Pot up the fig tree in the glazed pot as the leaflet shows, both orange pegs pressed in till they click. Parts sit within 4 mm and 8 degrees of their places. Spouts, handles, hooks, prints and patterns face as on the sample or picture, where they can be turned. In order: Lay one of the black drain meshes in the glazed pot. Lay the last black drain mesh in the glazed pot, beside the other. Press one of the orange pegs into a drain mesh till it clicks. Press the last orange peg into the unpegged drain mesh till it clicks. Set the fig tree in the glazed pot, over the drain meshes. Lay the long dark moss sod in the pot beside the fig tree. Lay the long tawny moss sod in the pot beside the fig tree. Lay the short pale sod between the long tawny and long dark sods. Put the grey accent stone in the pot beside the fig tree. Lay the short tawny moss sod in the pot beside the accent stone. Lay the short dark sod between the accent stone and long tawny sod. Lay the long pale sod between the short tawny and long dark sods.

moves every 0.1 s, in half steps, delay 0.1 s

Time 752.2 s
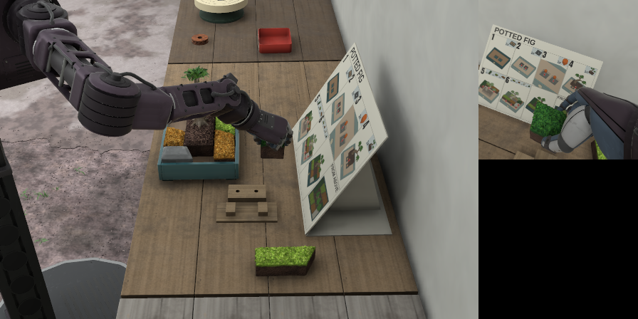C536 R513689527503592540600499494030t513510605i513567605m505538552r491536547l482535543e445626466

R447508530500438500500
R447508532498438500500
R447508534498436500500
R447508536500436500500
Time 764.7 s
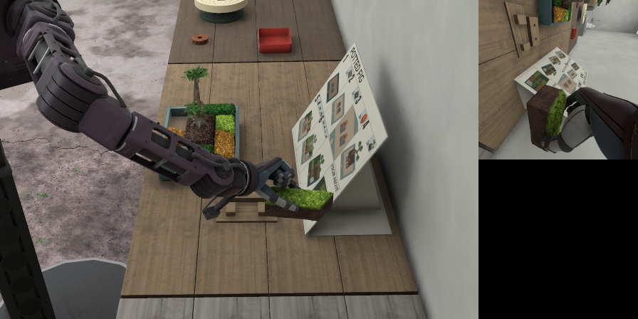C536 R523687478582556487515501599029t513510605i513565605m505538553r492536547l481535543e433619459

R510428504500508500500
R508450504500506498500
R504470504
Rt499516498r500501499
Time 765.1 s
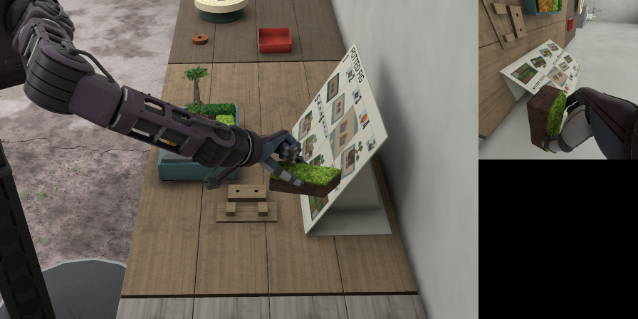C536 R525671478581556481522501598029t513510605i513565605m505538553r492536547l481535543e429611459

R500496502500500500500
hold
hold
R498498502
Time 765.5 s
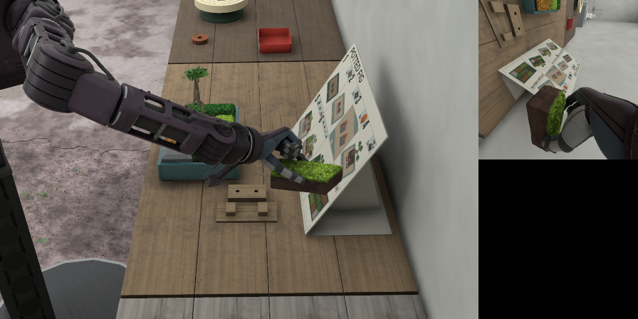C536 R525671478581556481522501598029t513510605i513565605m505538553r492536547l481535542e429610459

hold
B500502499
B500506498
B500512496
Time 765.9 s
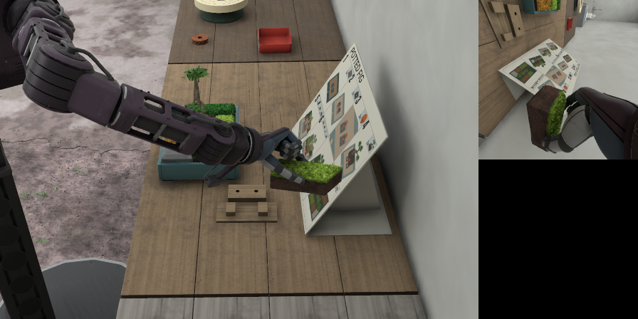C536 R525671478581556481522501598029t513510605i513565605m505538553r492536547l481535542e429610459

B501519494
B502525491
B502531489
B502537487
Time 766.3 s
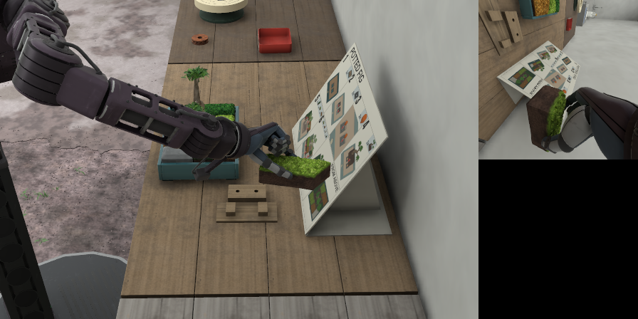C536 R520671482581556480524501597029t513510605i513565605m505538553r492536547l481535542e423610465

B502542485
B502547483
B503551481
B504556480
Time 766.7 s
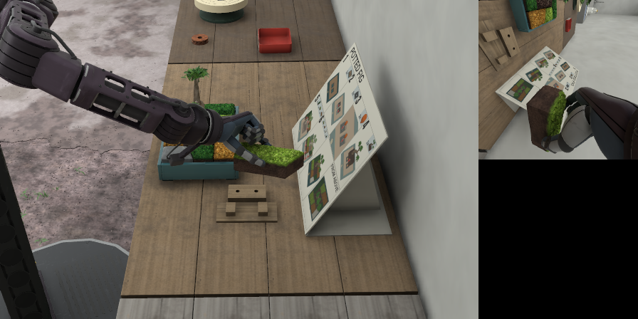C536 R507671493579556475529501596029t513510605i513565605m505538553r492536547l481535542e411610479

B504560479
B504563478
B504565476
B504568475
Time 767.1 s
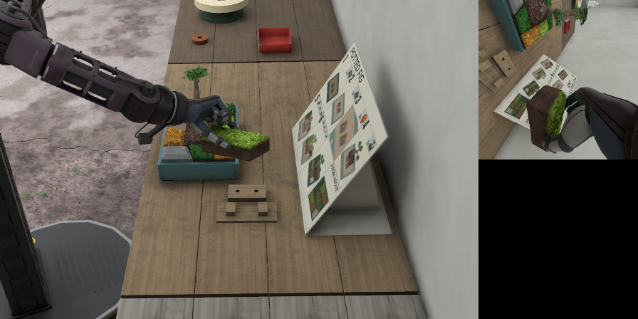C536 R490670508578556470535501594029t513510605i513565605m505538553r492536547l481535542e394610500

B505570475
B505570475
B505571475
B505573474
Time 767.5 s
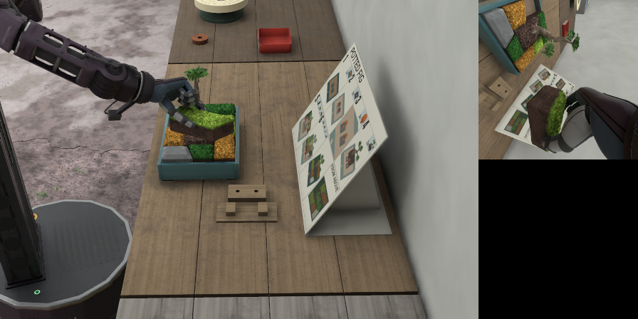C536 R473670527575556464543501591029t513510605i513565605m505538553r492536547l481535542e377610525

B505572474
B504570475
B504568475
B504565476
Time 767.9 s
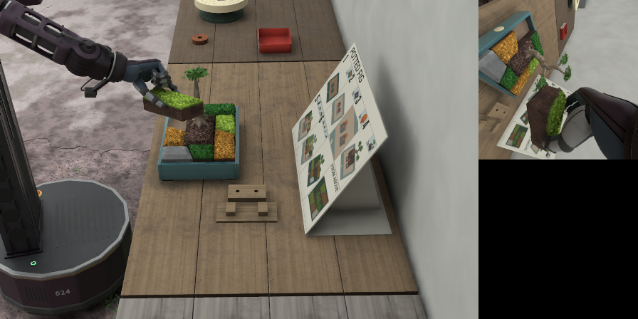C536 R458670545572556459549501587029t513510605i513565605m505538553r492536547l481535542e360610554

B504564477
B504561479
B504557480
B503553481
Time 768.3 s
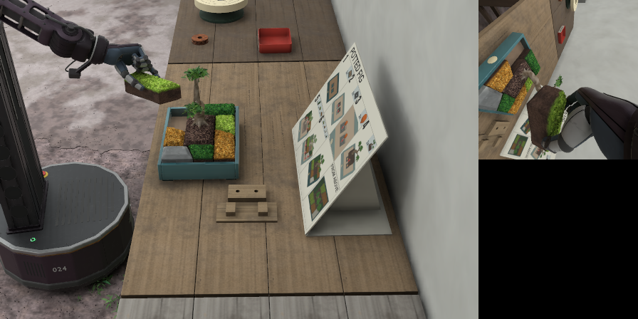C536 R443670566569556453555501583029t513510605i513565605m505538553r492536547l481535542e348610579

B502548483
B502543485
B502536487
B502532488
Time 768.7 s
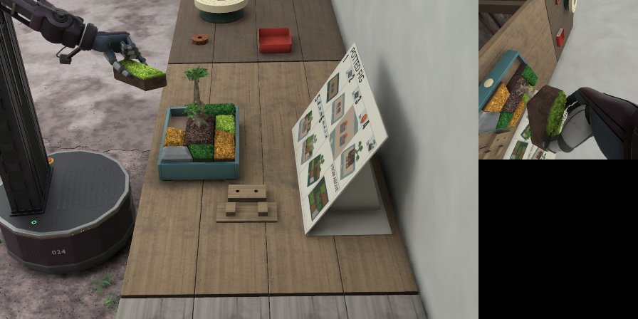C536 R435670579567556450559501581029t513510605i513565605m505538553r492536547l481535542e340610600

B502526490
B501520493
B500513496
B500507498
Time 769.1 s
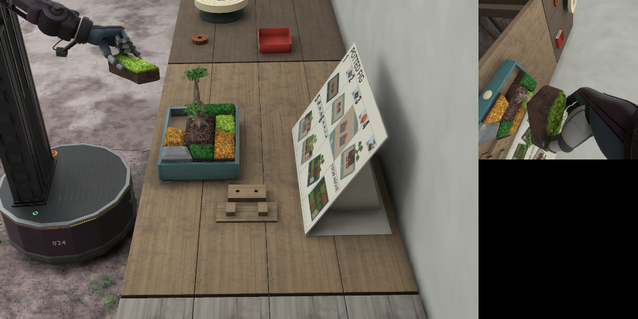C536 R431670588565556448562501579029t513510605i513565605m505538553r492536547l481535542e336610611

hold
hold
hold
hold
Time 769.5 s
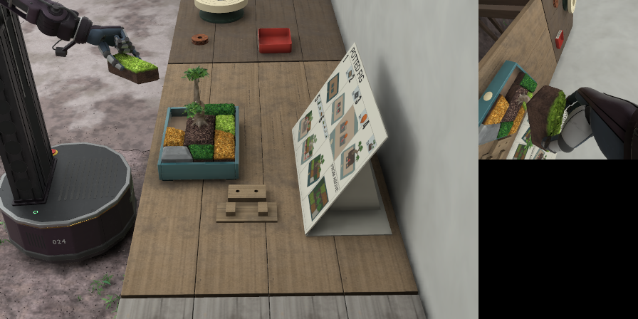C536 R430671588565556448562501579029t513510605i513565605m505538553r492536547l481535542e335610613

hold
R506494506500506500500
R514490507500514500500
R527482515500524500500
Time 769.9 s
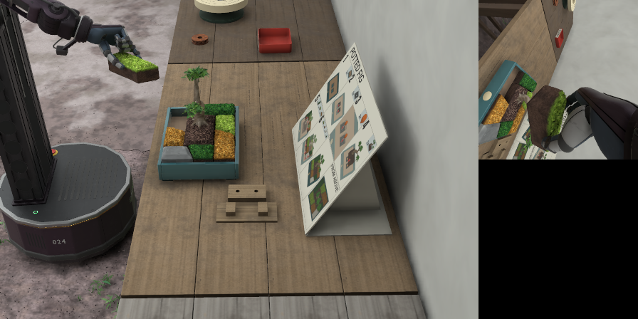C536 R430670589564556447563501578029t513510605i513565605m505538553r492536547l481535542e335610613

R537480521500534500500
R545492526502542500500t499516497
R549512530502546502500
R547538530500546500500
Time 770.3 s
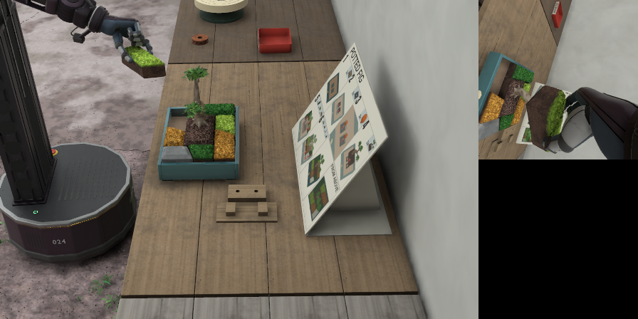C536 R438668592548557433581501559029t512510605i513565605m505538553r492536547l481535542e337614612

R545564530498544500500
R541584530498542498500
R539596531498540498500
R535602531498538498500
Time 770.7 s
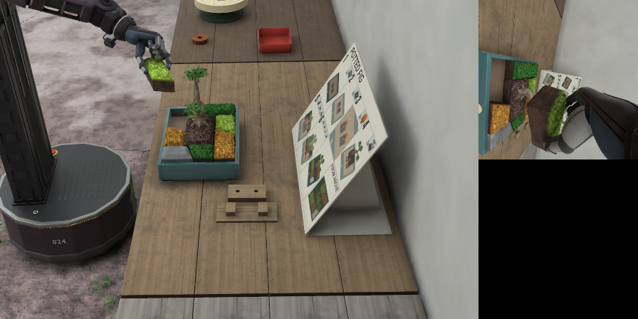C536 R446682597526556422595501532029t512510604i513565605m505538553r492536547l481535542e351625612

R533600529500538500500
R529590525500534500500
R525576523500528500500
R517554517498520500500
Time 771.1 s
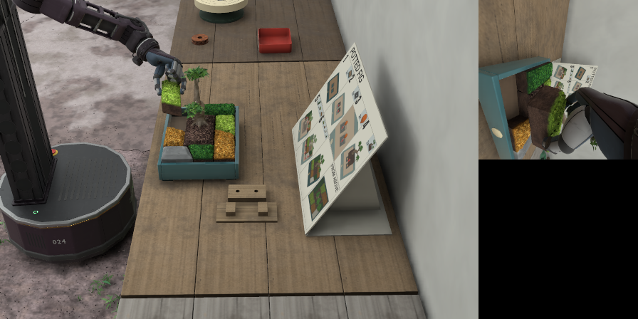C536 R452699601509556418599500510029t512510604i513565605m505538553r492536547l481535542e371636618

R508532512498512500500
R502514506500506500500
hold
hold
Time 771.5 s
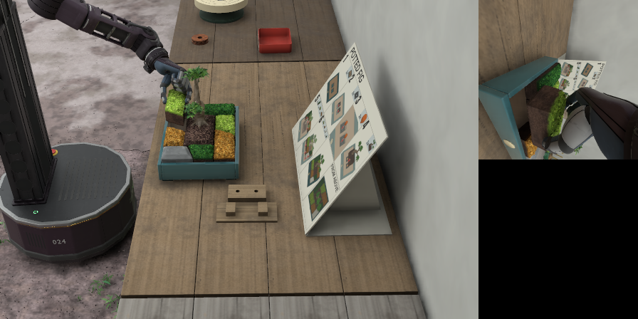C536 R454708604500556417600500500029t512510604i513565605m505538553r492536547l481535542e378643623

hold
hold
R498500500
R500502500
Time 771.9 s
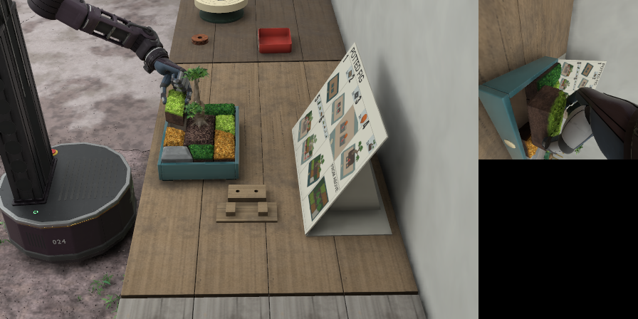C536 R454708604500556417600500500029t512510604i513565605m505538553r492536547l481535542e378643623

R500506500
R500508500500498500500
R500514500
R500518500
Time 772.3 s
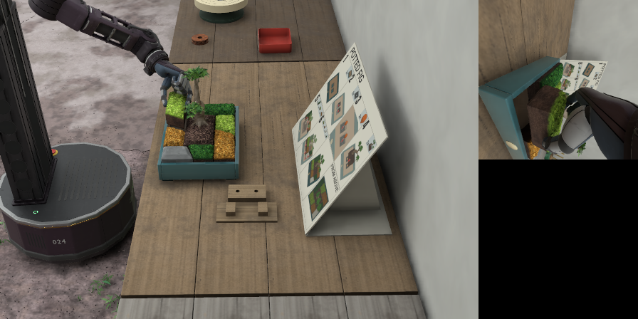C536 R455710603500556417600500501029t512510604i513565605m505538553r492536547l481535542e379643624

R500518502
R500518500
R500514502
R498512502t501516498
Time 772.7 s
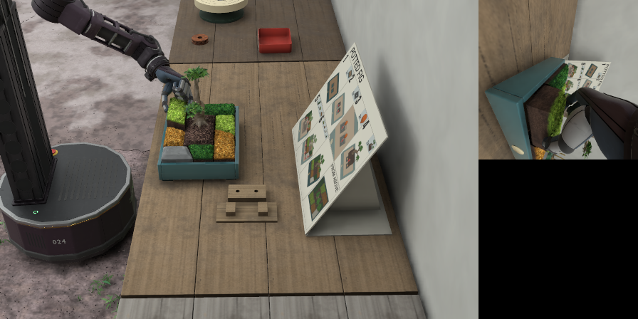C536 R455714603501556417600500501029t512510604i513565605m505538553r492536547l481535542e380646625

R498506502
R498504502
hold
hold
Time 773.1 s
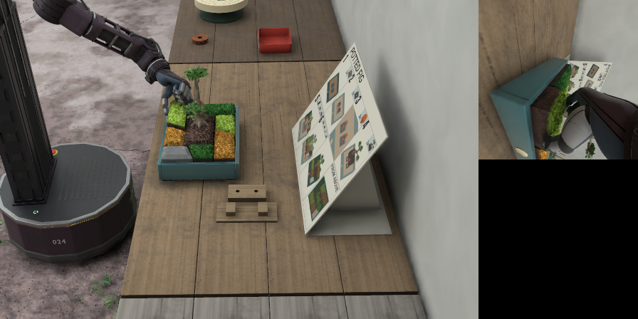C536 R455716603501556417600500501029t512510604i513565605m505538553r492536547l481535542e380647626

hold
Rt500508499i501492499
Rt500501500i500499500
Rt500498500i500502500
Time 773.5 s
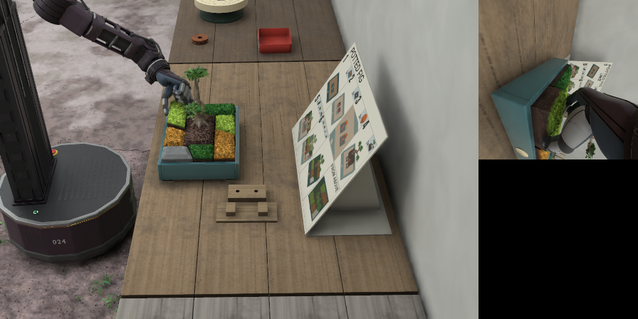C536 R455716603501556417600500501029t513510604i513565605m505538553r492536547l481535542e380647626

R498498502t500497500i500503500
hold
Rt499500500i500503500m500499503r500499501l500500501
R498496502t500501500i500502500m500499505r500497503l501498504
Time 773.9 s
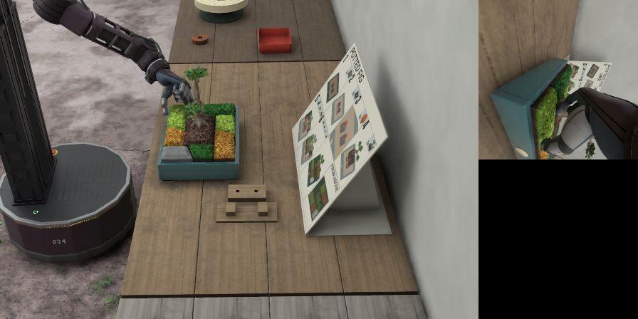C536 R455716603501556417600500501034t513507604i513568605m505538553r492536547l481535542e380647626

R498490502
R500480502m500500503
R500472500t500501500m500500503r500500502l500500503
R498470502m500500503r500501504l500500503
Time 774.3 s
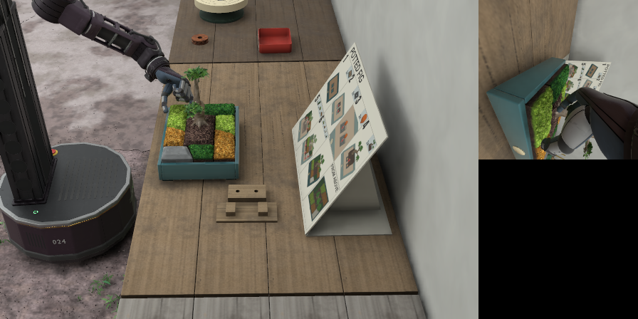C536 R455713603501556417600500501033t513508604i513570605m505537558r492533550l482533546e380646626

R498476502m500500503
R498484502m500500502r500500503
Rl500500501
Rm500500501r500500502
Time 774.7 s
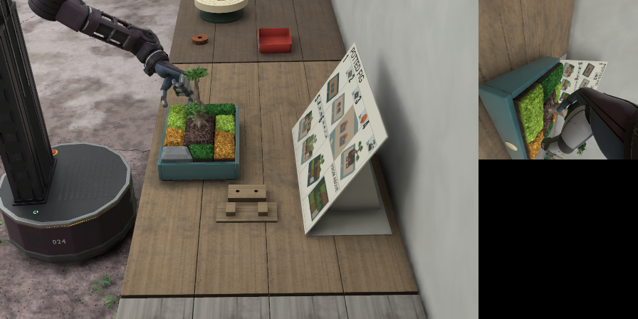C536 R455709603501556417600500501033t513508604i513570605m505537562r492534554l482533549e378644624

hold
hold
R508492508t500489500i500511500
R519482515
R539466527500498500500i500509500
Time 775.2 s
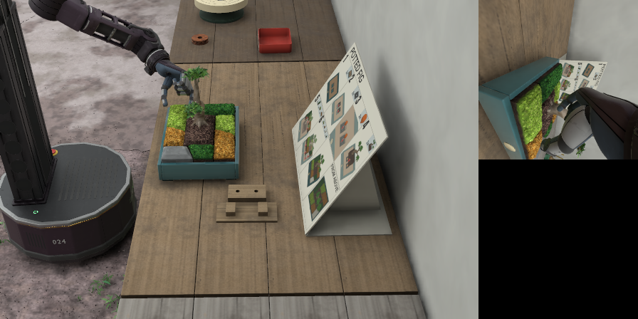C536 R456708603501556417600500501040t513503605i513576606m505537562r492534555l482533550e379644624

R555454536
R572446545
R582444553
R582448553500502500500e562492550
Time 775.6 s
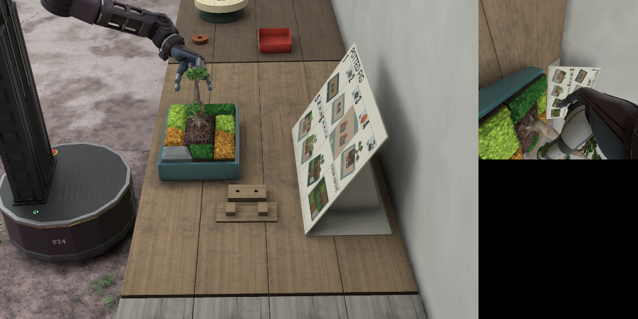C536 R466701609501556417600500502049t513497604i513582606m505537562r492534555l482533550e385643628

R574458545e560492552
R553470532e542494540
R533484521
R514490511
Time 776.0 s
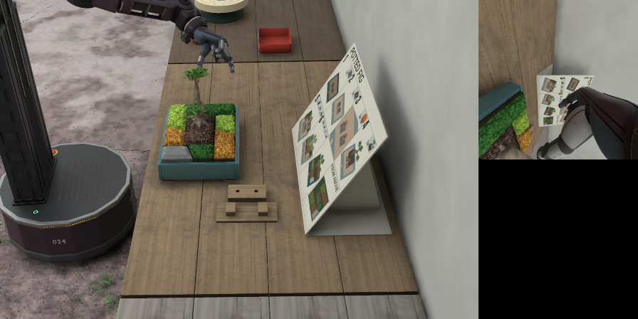C536 R482692619500556417600501501049t513497604i513582606m505537562r492534555l482533550e397642637

R504496506
hold
hold
hold
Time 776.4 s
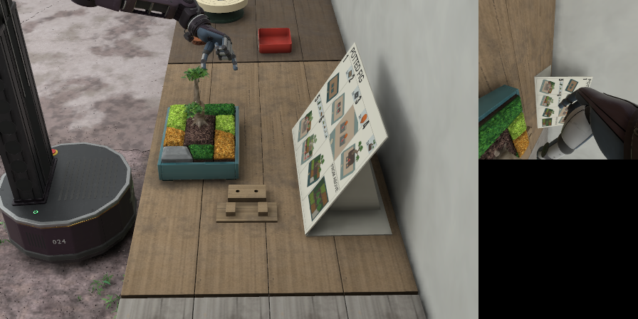C536 R483692619500556417600500501049t513497604i513582606m505537562r492534555l482533550e398642640

hold
hold
hold
hold
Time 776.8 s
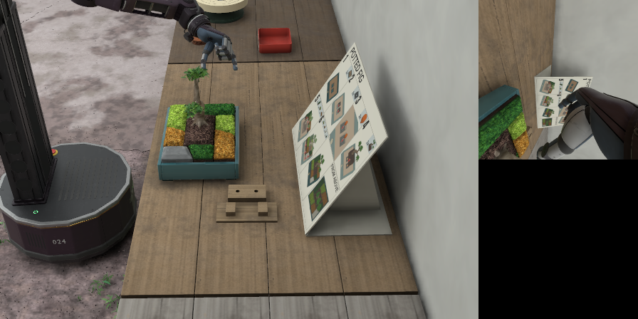C536 R483692619500556417600500501049t513497604i513582606m505537562r492534555l482533550e398642640

hold
hold
hold
hold
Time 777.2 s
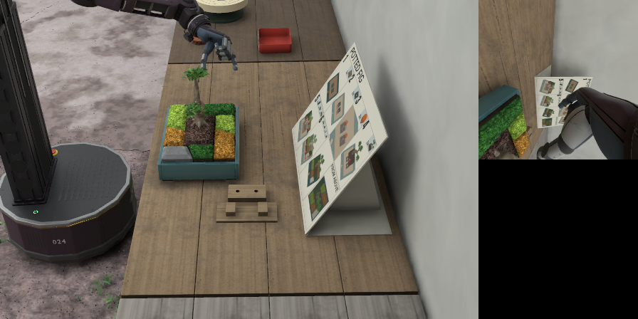C536 R483692619501556417600500501049t513497604i513582606m505537562r492534555l482533550e398642640

done
